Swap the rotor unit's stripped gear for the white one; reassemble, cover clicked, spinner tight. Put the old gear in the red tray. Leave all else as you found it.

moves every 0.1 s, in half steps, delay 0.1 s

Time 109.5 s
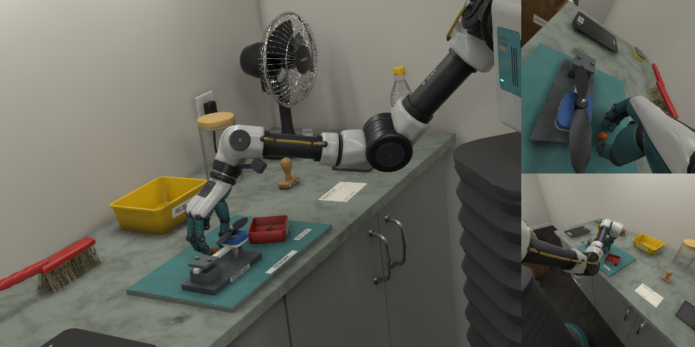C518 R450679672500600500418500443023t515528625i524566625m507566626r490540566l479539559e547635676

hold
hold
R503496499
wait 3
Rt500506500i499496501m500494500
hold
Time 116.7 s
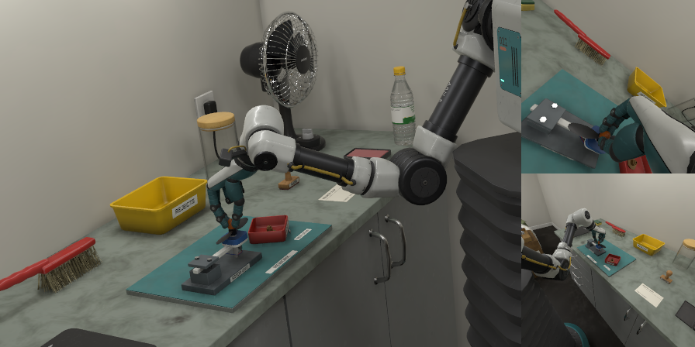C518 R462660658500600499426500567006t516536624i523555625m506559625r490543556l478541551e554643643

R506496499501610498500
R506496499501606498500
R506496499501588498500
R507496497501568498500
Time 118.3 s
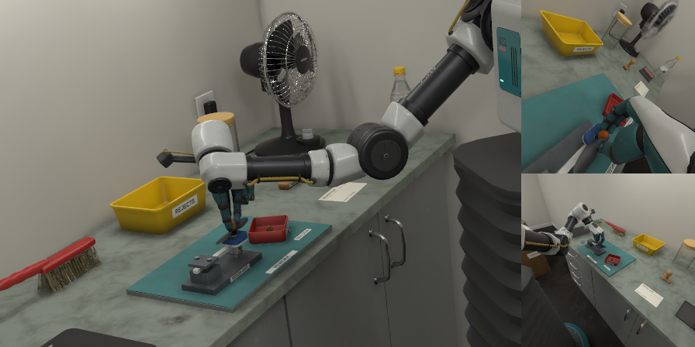C518 R462660658500600500511500599018t516530624i524562625m506564626r490543556l478541551e539628637

R501496498500402500500i500501500r500499503l500499503
R503496499500400500500r500498504l500500502
R503496499502400501500
R503496499502400501500l501500502
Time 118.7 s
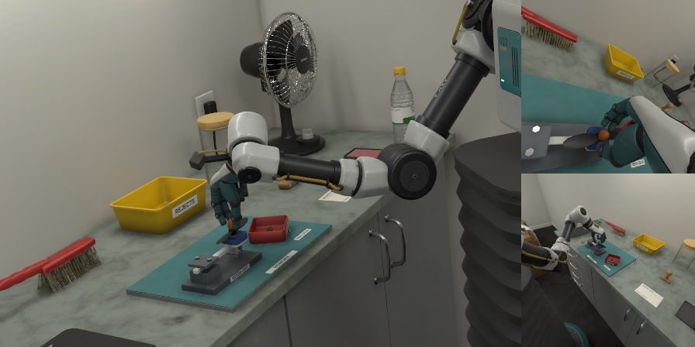C518 R462660658500600499444501583025t515527624i524567625m506567626r490540562l478540556e551640640

R504496498500400500500r500500502
R504498498500400500500l501500502
R501498498499400502500r500501501
R501496498499402502500r500501501l500500502
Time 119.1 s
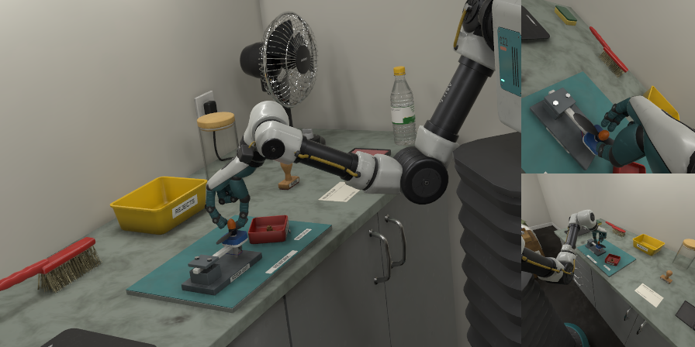C518 R463660658500600501402500522025t515527624i524567625m506567626r490539565l479539558e558646653

R504496498498400499500
R504496498498402499500
R501496498498402499500
R501496498498400499500
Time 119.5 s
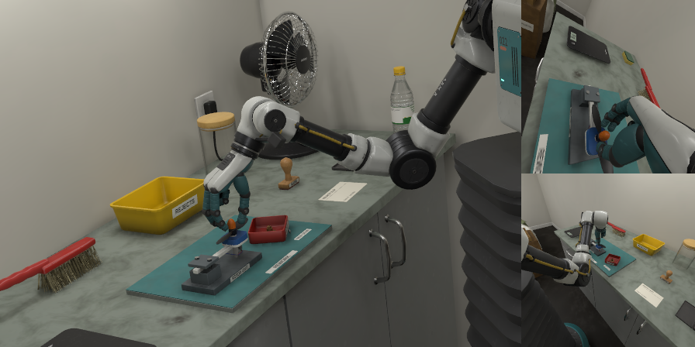C518 R462660658500600501413500450025t515527624i524567625m506567626r490540566l478539559e555643671

R502496501498400499500
R502496501498402499500
R503494499498404499500
R502494497498410499500
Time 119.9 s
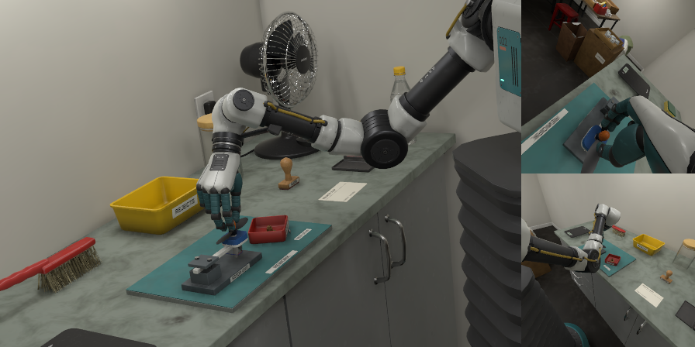C518 R462660659500600501471500404025t515527624i524567625m506567626r490540566l478539560e543631676

R502494497500422500500
R504494498500438500500
R506494499500462500500
hold
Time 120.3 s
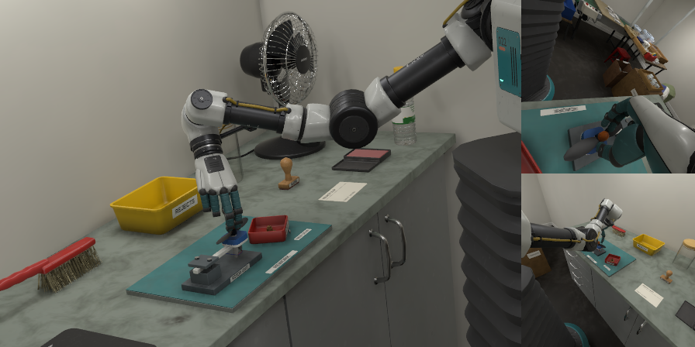C518 R462660658500600499529500404025t515527624i524567625m506567626r490540566l478539560e529616668

hold
hold
hold
hold
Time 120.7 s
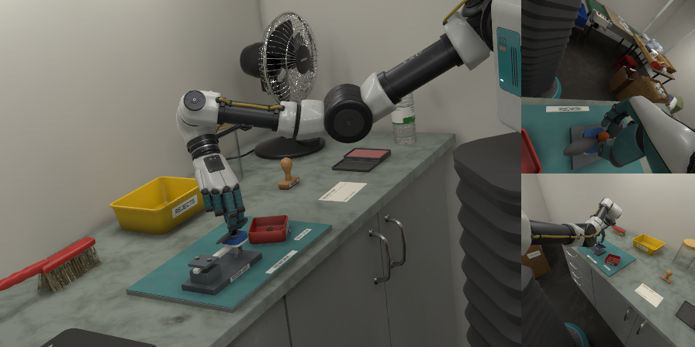C518 R462660658500600499534499406025t515527624i524567625m506567626r490540566l478539560e528614667

Rt500505500i500491500m500494500
R502496497502502501500i500490500
R504496498502504501500t500505500i500495500m500494500
R504496498500504500500t500505500i500496500m500494500
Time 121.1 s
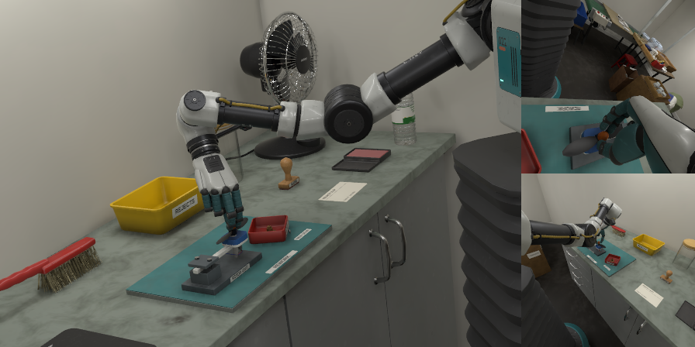C518 R462660658500600500533500406014t515531625i524559625m506562626r490540566l478539560e528614666

R504496498500504500500t500503499i499499500m500498499
R504496498500508500500t501511496i499494498m500495497r500500498l501500499
R504498498500524500500t502519493i498491496m499493495r500500497l501500497
R504496498500544500500t503522492i498490496m499491496
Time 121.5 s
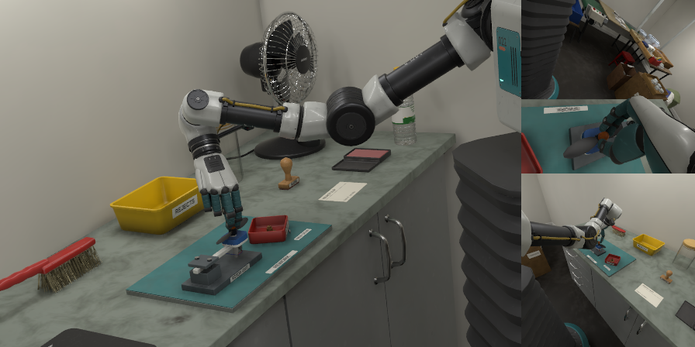C518 R462660658500600500527500404009t515533624i524556625m506558624r490540565l479539559e529616667

R504496498500568500500m499493496r500500497l501500497
R504496498500586500500t503519493m500494498r500500497l501500498
R504498498500594500500t503522491i498490496m500492496l500500498
R502498497500598500500t503524490i498488495m500490495r500500497l500500498
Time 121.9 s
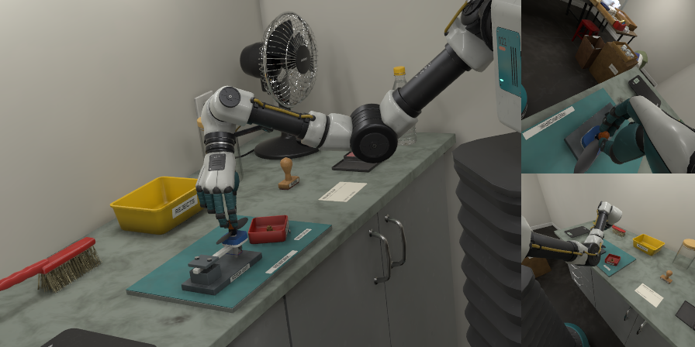C518 R462660658500600500473501404007t514535624i524556625m506557624r490540562l479540555e540629675

R503498495500598500500t504523490l500500498
R503498495500598500500t504522491i497489496r500501497l500501498
R502498497500600500500i497491496l500501498
R502498497502600501500t505521492m499490495r500501498l500501498
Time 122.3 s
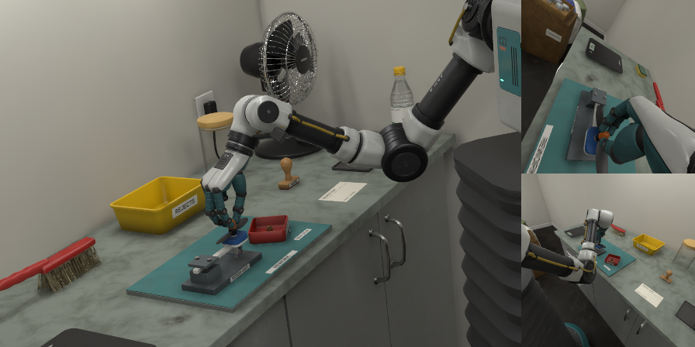C518 R462660658500600499415500447006t513535623i524555625m506558624r490540559l479540553e553641674

R502498497503598499500t505520492r500501498
R501498498501598498500t505519492l500501499
R501498498501600498500r500501499
R503498499503600499500r499502499
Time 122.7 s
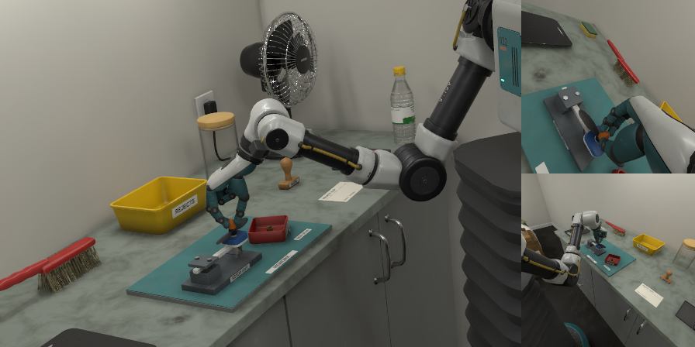C518 R462660658500600498402500519006t514535623i523556625m505558624r490541557l478541551e558646657

R504498498504600498500t504520492
R504498498502598497500t504521491i498489495
R504498498501600498500t503521491i498488495m500490495
R504498498501598498500
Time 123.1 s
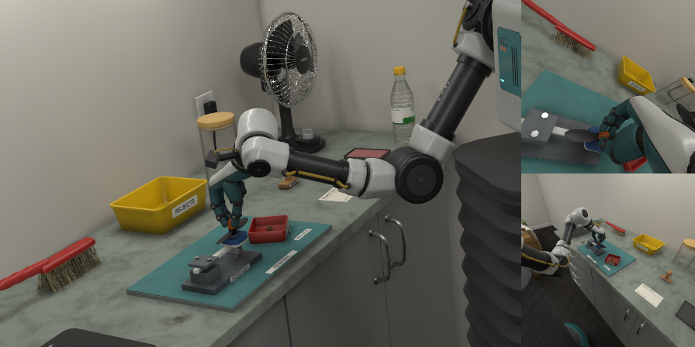C518 R462660658499600499441500580006t515536623i524556625m505558624r490543556l478542551e553642642

R504498498501600498500t503522491m500489495
R504498498501596498500t503523491i497487495m500488495
R504498498501580498500
R506498499500562500500
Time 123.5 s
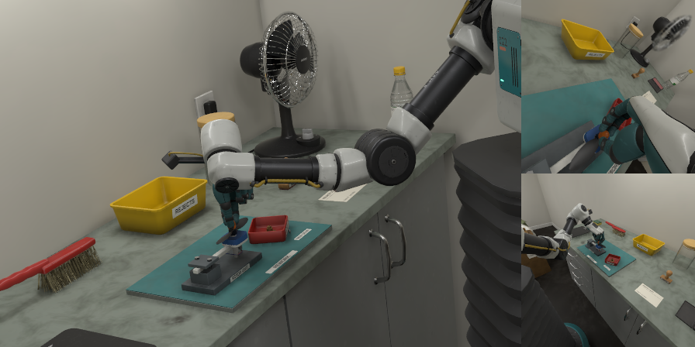C518 R462660658500600500509500600006t515536623i524556625m505557624r490543556l478542551e540630637

R506498499498536499500
R506498499498512499500t502521492i497488496m500489495
Rt502520493i497489496m500490495
Rt502519493i497490496m500491495
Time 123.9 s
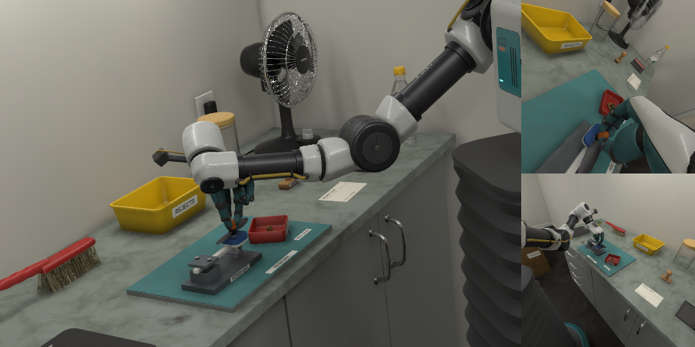C518 R462660658500600500531500595006t515535624i525555625m506557624r490543556l478542551e534622637

Rt501515495i497492497m500493497
Rt500506498i499497499m500497499
R504498498500496500500t500499500i500501500m500501500
R504498498500494500500t500497500i501503500m500503500
R504498498499492502500t500496500i500505500m500506500
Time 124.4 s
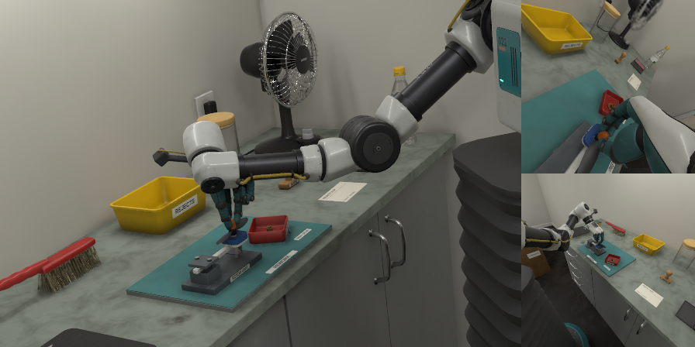C518 R462660658500600501530499595009t516533624i524557625m506557625r490543556l478542551e534622637

R502498497499476502500t499493500i501510500m500509501r500499502l500500502
R501496498500456500500i500510499r500498506l500499504
R501496498500432500500t500497500i499506500r500499504l501497505
R501498498500410500500i499501500m500501500l501498505
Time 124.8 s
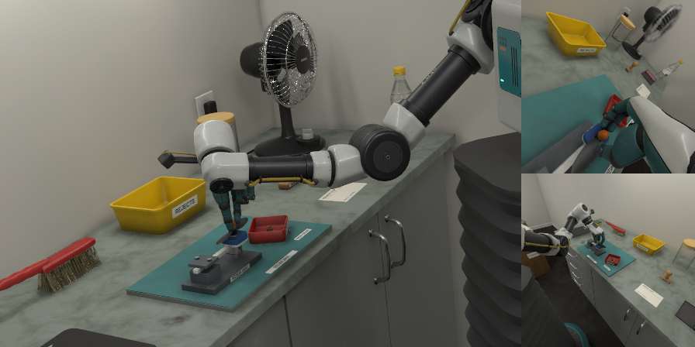C518 R462660658500600500506500600025t515526624i525567625m506566625r490541560l478541554e538627637

R503498499500402500500r501498504l500500503
R503496499499402502500t500501500l500500503
R503496499501400503500
R503496499502402501500r500501503l501499502
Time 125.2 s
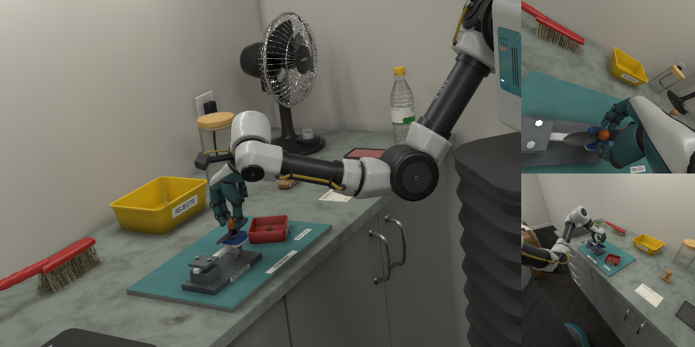C518 R462660658500600499438501578025t515527624i524567625m506566625r491539564l478540558e551640640

R502496497500402500500
R502496497500400500500
R501496498500400500500
R501496498499402502500
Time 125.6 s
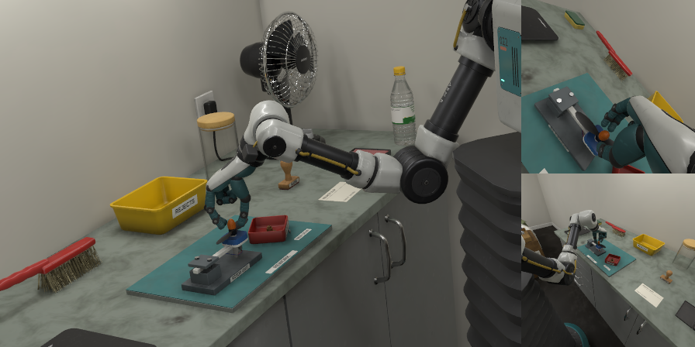C518 R462660658500600501401500515024t515527624i524567625m506566625r490540566l479539560e558646652

R504498498498400499500
R504496498498400499500
R501494498498402499500
R503496499498402499500
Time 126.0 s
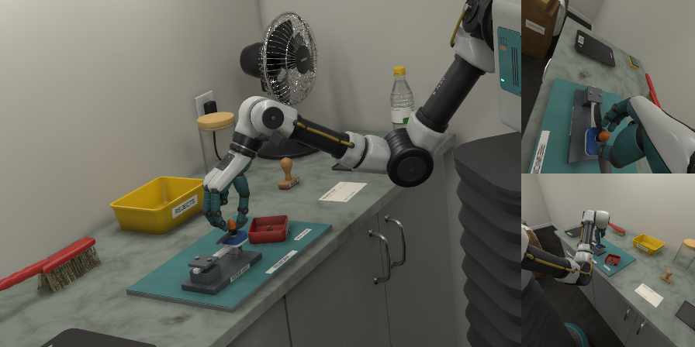C518 R462660658500600501418500443024t515527624i524567625m506566625r490540566l479539560e555643671

R503496499498400499500
R500496500497400498500
R500494500498404499500
R503494499498408499500
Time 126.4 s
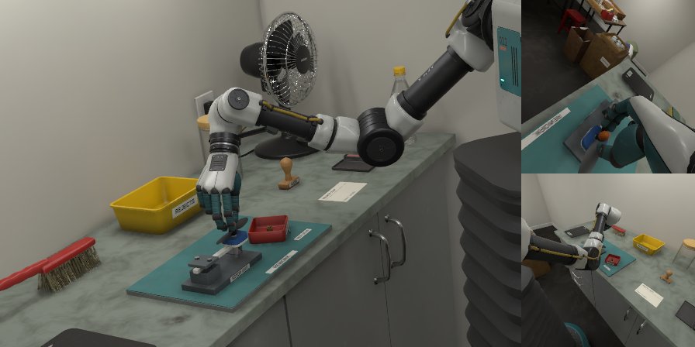C518 R462660658500600500478500403024t515527624i524567625m506566625r490540566l479539560e543632676

R504496498500420500500
R504494498500438500500
R504494498500460500500
hold
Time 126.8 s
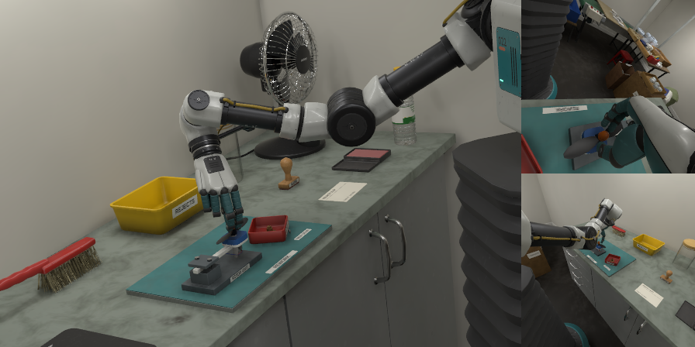C518 R462660658500600499531499405024t515527624i524567625m506566625r490540566l479539560e529617668

hold
hold
hold
R504496498t500507500i500493500m500492500
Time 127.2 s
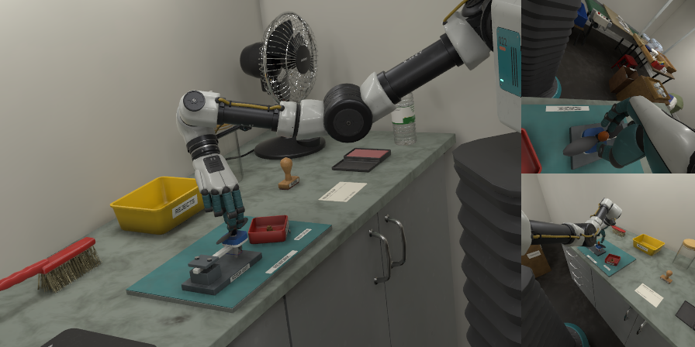C518 R462660658500600499534500406024t515527624i524567625m506566625r490540566l479539560e528614666

R504496498500502500500t500502500i499499500m500498500
R504496498500504500500t501511498i499495499m500494498r500500498l500501498
Rt500503500i500495500m500495500r499500500l500501500
R504496498500504500500t500498500i500496500m500496500l500500501
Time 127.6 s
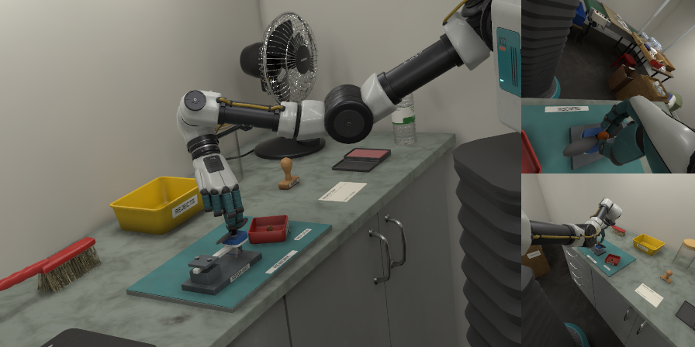C518 R462660658500600500532500405014t515532624i523562625m506561624r490540565l479539559e528615667

R505496496500508500500i500497501m500497501r500500501l500499501
R504498498502524501500t500505499i500499499m500498499
R503496499502544501500t501515496i499495498m499495497r500500497l500500497
R503496499500568500500t502522493i498491497m499492496l501500497
